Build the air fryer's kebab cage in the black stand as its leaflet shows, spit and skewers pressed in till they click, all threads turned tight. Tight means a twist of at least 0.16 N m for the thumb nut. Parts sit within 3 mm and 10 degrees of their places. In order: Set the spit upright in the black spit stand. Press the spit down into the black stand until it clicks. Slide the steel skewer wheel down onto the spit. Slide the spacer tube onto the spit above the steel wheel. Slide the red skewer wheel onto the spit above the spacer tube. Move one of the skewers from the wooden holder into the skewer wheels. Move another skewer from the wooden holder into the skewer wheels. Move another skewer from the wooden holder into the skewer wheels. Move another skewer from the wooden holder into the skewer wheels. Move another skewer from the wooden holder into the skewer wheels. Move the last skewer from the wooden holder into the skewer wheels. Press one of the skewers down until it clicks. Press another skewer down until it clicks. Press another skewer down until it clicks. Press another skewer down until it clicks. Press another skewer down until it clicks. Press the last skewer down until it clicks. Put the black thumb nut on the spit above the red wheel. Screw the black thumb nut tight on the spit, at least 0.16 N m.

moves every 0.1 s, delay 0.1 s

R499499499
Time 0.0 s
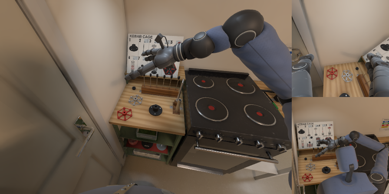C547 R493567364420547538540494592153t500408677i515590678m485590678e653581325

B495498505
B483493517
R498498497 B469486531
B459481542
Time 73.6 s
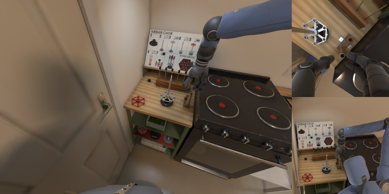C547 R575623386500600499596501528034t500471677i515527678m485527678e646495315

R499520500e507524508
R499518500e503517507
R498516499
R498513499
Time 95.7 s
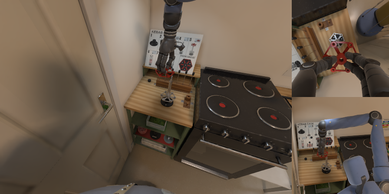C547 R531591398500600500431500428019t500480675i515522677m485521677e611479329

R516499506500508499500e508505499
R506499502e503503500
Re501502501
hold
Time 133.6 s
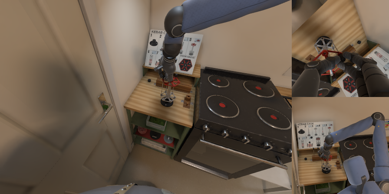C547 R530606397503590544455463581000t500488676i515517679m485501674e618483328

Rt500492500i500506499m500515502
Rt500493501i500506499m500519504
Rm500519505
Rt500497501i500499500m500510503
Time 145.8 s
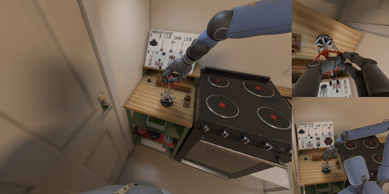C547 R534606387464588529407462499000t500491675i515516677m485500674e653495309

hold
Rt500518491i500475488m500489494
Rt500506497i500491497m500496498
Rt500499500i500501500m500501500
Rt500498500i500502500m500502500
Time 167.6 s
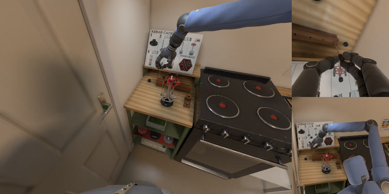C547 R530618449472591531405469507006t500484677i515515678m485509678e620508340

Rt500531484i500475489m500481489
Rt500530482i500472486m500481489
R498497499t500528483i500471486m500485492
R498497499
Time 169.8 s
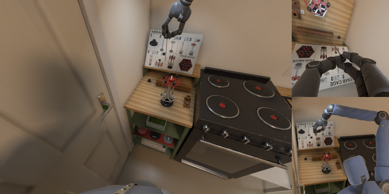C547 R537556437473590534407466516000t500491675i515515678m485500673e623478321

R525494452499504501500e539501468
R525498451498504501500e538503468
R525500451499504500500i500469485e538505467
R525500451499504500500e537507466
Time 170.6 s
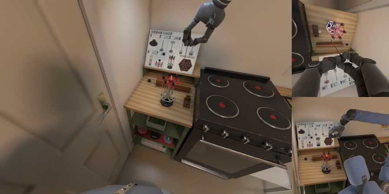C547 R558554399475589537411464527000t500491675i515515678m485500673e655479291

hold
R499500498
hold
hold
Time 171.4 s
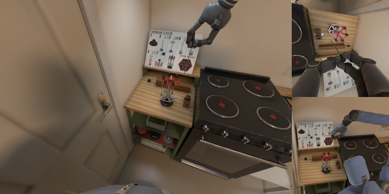C547 R561554395475590536411464529000t500491675i515515678m485500673e658480287

hold
hold
hold
Rt500526485i500469484
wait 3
R492502495501500500500
R485505490
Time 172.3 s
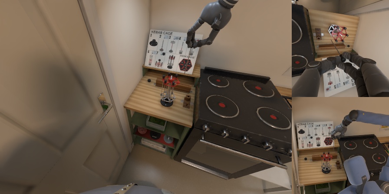C547 R560554394475590536411464529000t500491675i515515678m485500673e658480287

R483511488501500501500
R485516490501500501500
R492518494
R496515497e505508502
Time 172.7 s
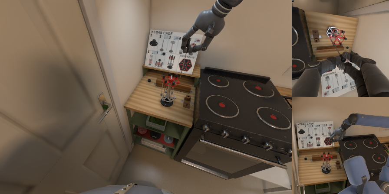C547 R554560390475589537412463528000t500491675i515515678m485500673e659482288

R498508499e504505500
Re503503499
R499499498t500526486i500468483
hold
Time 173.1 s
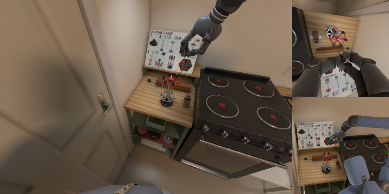C547 R554564390474589537412463528000t500491675i515515678m485500673e659483289

hold
hold
R498499500
R498499500
hold
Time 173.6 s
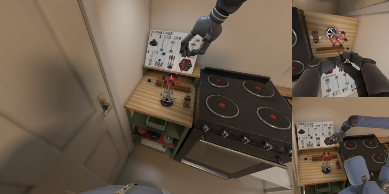C547 R554564390474589537412463528000t500490676i515515678m485499673e659483289

hold
R499502499501500500500
R499507499
R499509498
R498508498
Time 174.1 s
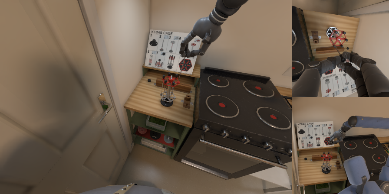C547 R554566390474589538412462528000t500490676i515515678m485499673e660484290

hold
R498500499
hold
hold
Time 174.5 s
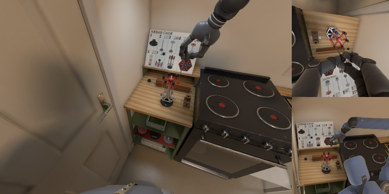C547 R554568390474589538412462528000t500490676i515515678m485499673e660485290

R499510499
R499522499e504510505
R499534499e505515508
R498539499e506519510
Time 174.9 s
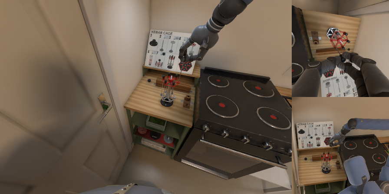C547 R554573390474589538412462528000t500490676i515515678m485499673e661487291

R498544498e506523511
R499541498e506522510
R499533498
R499523498
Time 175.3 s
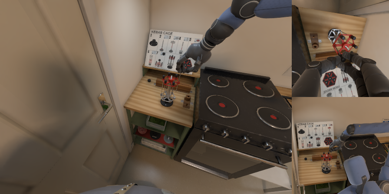C547 R554591390474589538412463528000t500490676i515515678m485499673e662495296

R498512498
hold
hold
Rt500525486i500467482
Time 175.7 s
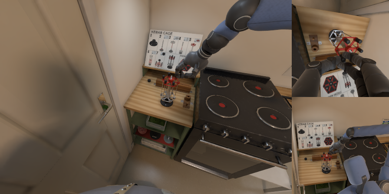C547 R554598390474589538412462528000t500490676i515515678m485499673e663499298

R499498500
hold
hold
R499498500
hold
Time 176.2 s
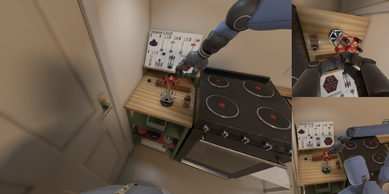C547 R554598390474589538412462528000t500490676i515514678m485499673e663499298

hold
hold
R498502498502500499500
R498506497503500498500
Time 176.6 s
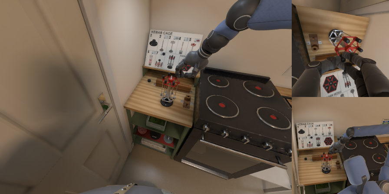C547 R554598390474589538412462528000t500490676i515514678m485499673e663499298

R498511497
R499514499
R499515499e502509503
R499513499e502507502
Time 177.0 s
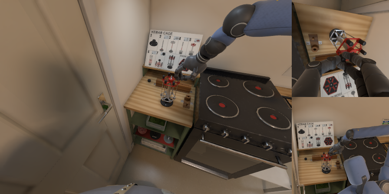C547 R554603390476588540411463527000t500490676i515514678m485499673e663501300

R499507499
R499502499
hold
hold
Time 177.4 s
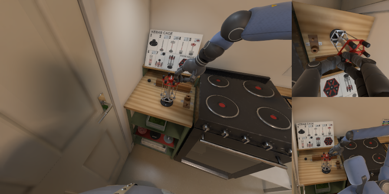C547 R554606390476588540411463527000t500490676i515514678m485499673e663502301

hold
hold
R498499498
hold
hold
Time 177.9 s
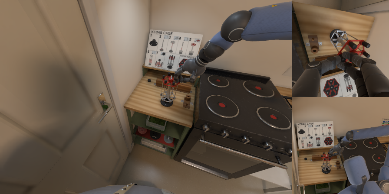C547 R554607390476588540411463527000t500490676i515514678m485499673e663502301

hold
Rt500513494i500482492m500493496
Rt500500501i500499500m500499500
Rt500499500i500501500m500502500
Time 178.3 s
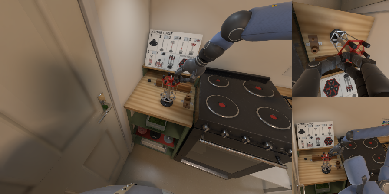C547 R554606390476588540411463527000t500490676i515515678m485499673e663502301

Rt500498500i500502500m500503500
Rt500497499i500503499m500504500
Rt500492500i500507499m500514502
Rt500491500i500507499m500520504
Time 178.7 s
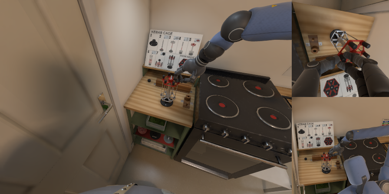C547 R554607390476588540411463527001t500487676i515519678m485501673e663502301

Rt500493501i500506500m500522505
Ri500500501
Ri500497500m500504501
R499492499i500496500m500498500
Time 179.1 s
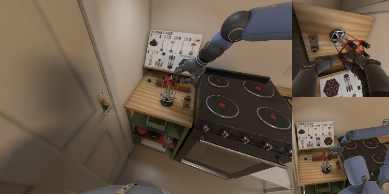C547 R554607390476588540411463527023t500479677i515524678m485524678e663502301

R499481500
R499476500502497498500t500505500i500495500m500493500
R500480501503492495500i500495500m500496500e499489494
R501486503505488493500t500505500i500495500m500496500
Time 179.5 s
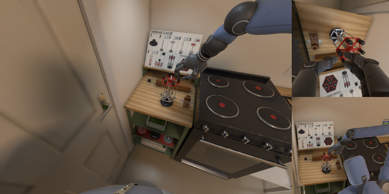C547 R554600390476588541410464523016t500481677i515519678m485519678e663500299

R501490504505486492500t500504500i500495500m500495500
R501493503505486491500i500496500
R501493503506487491500t500505498i500496499m500497499
R501493502505489493500t500501500i500499500m500498500
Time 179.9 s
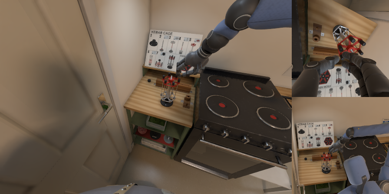C547 R555596392478588543403475502006t500486677i515514678m485514678e661496298

R501494501504491495500t500499500
R500496501503494496500
hold
hold
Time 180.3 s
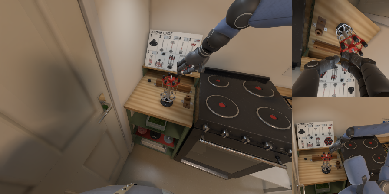C547 R556595393479587545402482490005t500486676i515513678m485513678e661495297

R499498499
Re501500498
hold
hold
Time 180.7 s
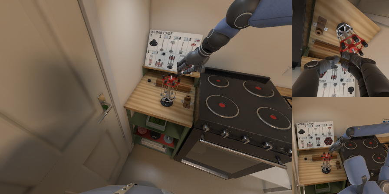C547 R556594393480587545402482490006t500485676i515513678m485513678e661494297

R498508498
R498517498
R499520499
R499517499e503510504
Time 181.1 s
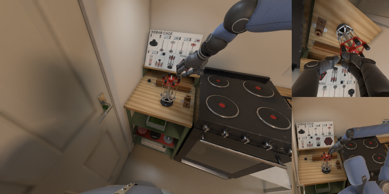C547 R556599393479587545402482490005t500485676i515513678m485513678e661496299

R500512498
R501510498
R501500498i500501503
R498490497
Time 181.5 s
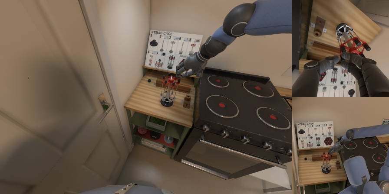C547 R556600394479586546402481490005t500485676i515513676m485513678e662497299

R486486489
R475487480e489486504
R474497479i500500499e489490507
R480508485
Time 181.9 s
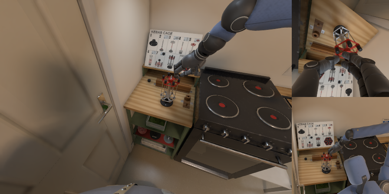C547 R549596388479587546402482490006t500485676i515514679m485513678e659493299

R490516493i500500499
R497518498
R500512499i500500501
R501509498
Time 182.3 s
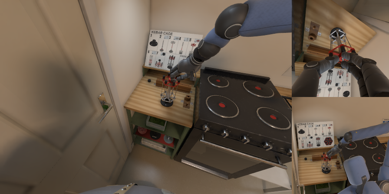C547 R546601386479586546402481490005t500485676i515512676m485513678e657494303

R500499498i500501503
R498489499i500501503e497493497
R484486505i500501502e486488507
R470487510i500500501e476487518
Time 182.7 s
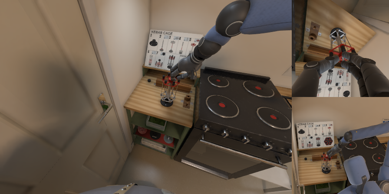C547 R545598385479587545402482490006t500485676i515514679m485513678e656493302

R469498511i500499499e477494522
R478508508i500499499
R490515503
R497517499
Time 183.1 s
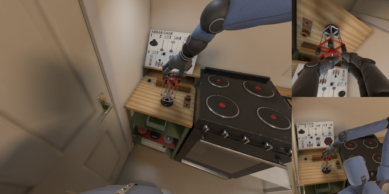C547 R535599390480587545402482490005t500485676i515513678m485513678e647489310

R500513498
R501510499
R500500500i500502503
R500490502i500502504e499493496
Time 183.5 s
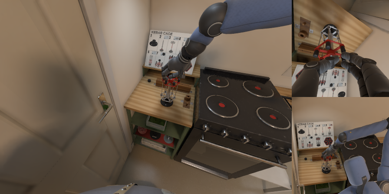C547 R535600390478587545402481490005t500485676i515512676m485513678e647491313

R497486516i500502503e494493501
R494487527e490498508
R494499528i500499499e491505513
R496508521
